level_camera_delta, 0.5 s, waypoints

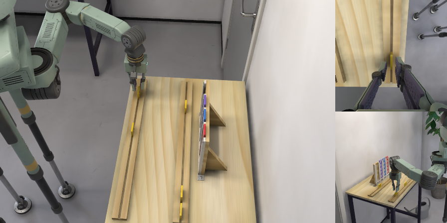R -122 1080 1006, 0 100 0, -100 0 7, 20. Base. Camera 1156, 0 78 63, 100 0 0

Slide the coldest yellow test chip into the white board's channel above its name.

R500524498500500500480 B501500500
